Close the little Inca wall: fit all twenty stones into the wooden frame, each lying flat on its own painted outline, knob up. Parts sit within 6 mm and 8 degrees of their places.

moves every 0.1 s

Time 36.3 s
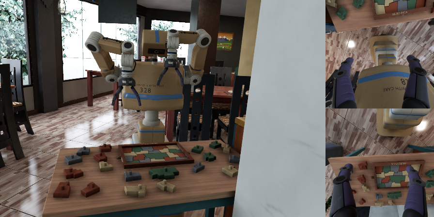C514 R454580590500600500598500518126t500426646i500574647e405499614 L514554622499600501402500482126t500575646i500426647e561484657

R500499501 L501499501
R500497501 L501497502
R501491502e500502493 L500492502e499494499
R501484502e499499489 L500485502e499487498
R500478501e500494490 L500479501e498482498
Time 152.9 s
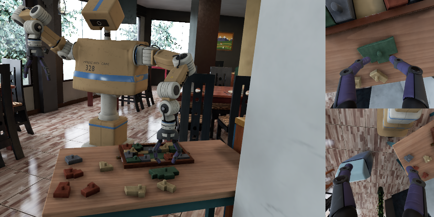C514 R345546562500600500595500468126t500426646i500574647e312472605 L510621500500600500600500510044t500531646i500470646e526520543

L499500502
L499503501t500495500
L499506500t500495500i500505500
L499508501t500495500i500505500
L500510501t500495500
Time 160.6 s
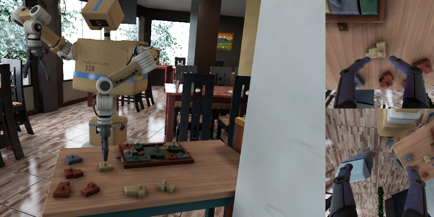C514 R345546562500600500595500468126t500426646i500574647e312472605 L443621506500600499533499405045t500531646i500470647e480519530

hold
L500501501t500496500i500505500
L500503501
L501506501t500496500i500505500
L501508501t500496500i500505500
L500510501t500496500i500505500
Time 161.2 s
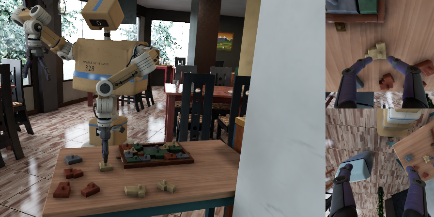C514 R345546562500600500595500468126t500426646i500574647e312472605 L443624505500600500533500405035t500526646i500475647e480522530

L500510501t500496500i500505500
L500508501t500496500i500505500
L501507501t500496500i500505500
L501504502t500496500i500505500
L500501501t500496500i500505500
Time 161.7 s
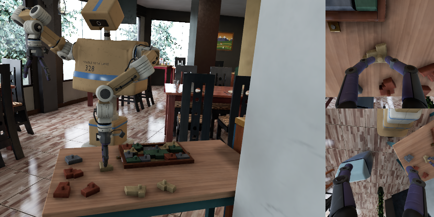C514 R345546562500600500595500468126t500426646i500574647e312472605 L443629505500600500533499405021t500520646i500482647e478525531

L500500501t500496500i500505500
Lt500496500i500505500
Lt500496500i500505500
Lt500496500i500505500
Lt500498499i500504498
Lt500494497i500511495
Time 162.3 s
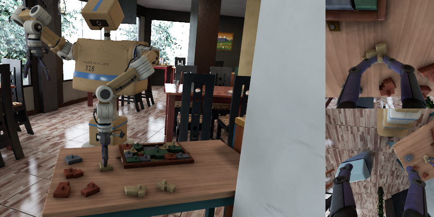C514 R345546562500600500595500468126t500426646i500574647e312472605 L443629505500600499533499405011t500515646i500488647e478525531

L501498501t500489495i500517491
L500496501t500488495i500518491
L500493501t500488495
L501490502
L503480503
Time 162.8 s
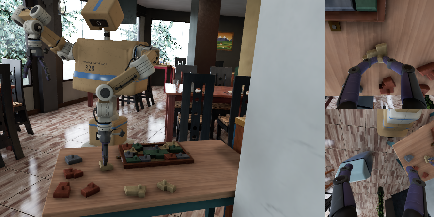C514 R345546562500600500595500468126t500426646i500574647e312472605 L443627505500600499533499405008t500514645i500489646e479524531

L507472505
L519472512501501500500
L531478519
L542486525
L549494529e548492509
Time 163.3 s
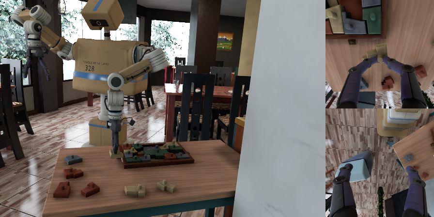C514 R345546562500600500595500468126t500426646i500574647e312472605 L453616511500600499532499405008t500514645i500489646e497515531

L552498531501501500500
L551499531
L551500531e551505525
L553499532500501499500e553506532
L553499532
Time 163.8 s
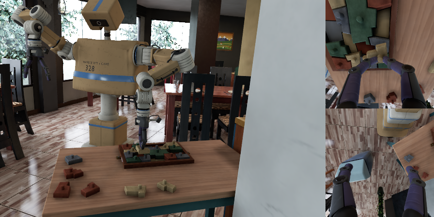C514 R345546562500600500595500468126t500426646i500574647e312472605 L482616527500600500531500405008t500514645i500489646e527515543

L552499531501501500500
L552499531501501500500
L550499530
L545502528500501499500
L536505523
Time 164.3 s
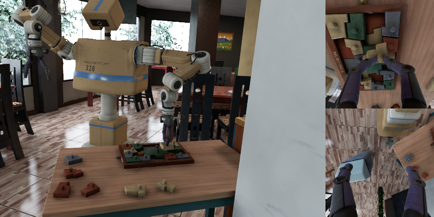C514 R345545562500600500595500468126t500426646i500574647e312472605 L510616542499600500529500404008t500514645i500489646e550517569

L523507515
L511507507
L504504503
hold
hold
